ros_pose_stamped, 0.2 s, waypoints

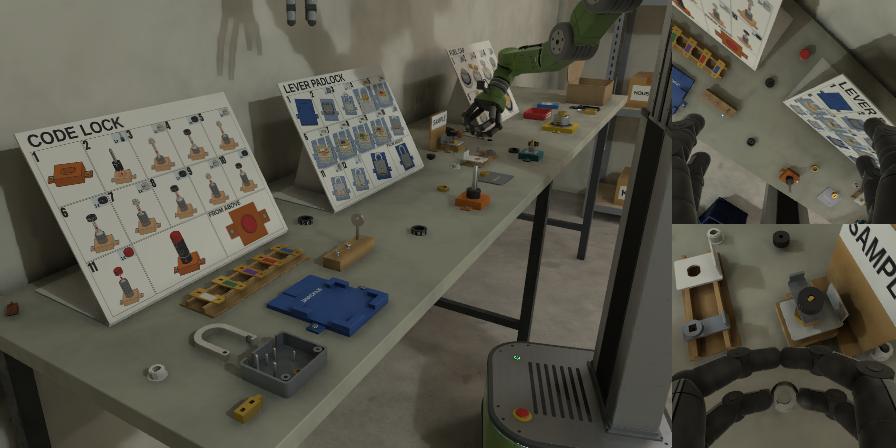R 327 -376 44, 36 49 -79, 81 -59 0, 0, tips 18 -8 131, 18 4 131, -18 17 130, -18 -17 130. L 671 279 404, 0 1 -100, 31 -95 0, 126, tips 18 74 147, 18 -74 147, -18 -74 147, -18 74 147. Base. Camera 338 1395 455, 21 -90 -38, -97 -23 0
right_pose: {position: {x: 0.3269, y: -0.3756, z: 0.0441}, orientation: {x: -0.843, y: -0.429, z: -0.290, w: 0.145}}
right_gripper: {position: 0.0000}
right_thumb: {thumb_x: 0.0184, thumb_y: -0.0084, thumb_z: 0.1307}
right_index: {index_x: 0.0184, index_y: 0.0042, index_z: 0.1306}
right_middle: {middle_x: -0.0184, middle_y: 0.0172, middle_z: 0.1303}
right_ring: {ring_x: -0.0184, ring_y: -0.0172, ring_z: 0.1300}
left_pose: {position: {x: 0.6709, y: 0.2790, z: 0.4037}, orientation: {x: -0.988, y: -0.155, z: -0.003, w: 0.002}}
left_gripper: {position: 0.1261}
left_thumb: {thumb_x: 0.0184, thumb_y: 0.0740, thumb_z: 0.1466}
left_index: {index_x: 0.0184, index_y: -0.0741, index_z: 0.1465}
left_middle: {middle_x: -0.0184, middle_y: -0.0741, middle_z: 0.1465}
left_ring: {ring_x: -0.0184, ring_y: 0.0741, ring_z: 0.1465}
base: {forward: 0.0000, left: 0.0000, turn_left: 0.000}

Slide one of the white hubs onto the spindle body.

right_pose: {position: {x: 0.3276, y: -0.3650, z: 0.0651}, orientation: {x: -0.826, y: -0.460, z: -0.285, w: 0.160}}
right_thumb: {thumb_x: 0.0184, thumb_y: -0.0066, thumb_z: 0.1296}
right_index: {index_x: 0.0184, index_y: 0.0005, index_z: 0.1286}
right_middle: {middle_x: -0.0184, middle_y: 0.0146, middle_z: 0.1297}
right_ring: {ring_x: -0.0184, ring_y: -0.0142, ring_z: 0.1297}
left_pose: {position: {x: 0.6713, y: 0.2787, z: 0.4034}, orientation: {x: -0.988, y: -0.155, z: -0.003, w: 0.002}}
base: {forward: -0.0001, left: 0.0002, turn_left: 0.000}
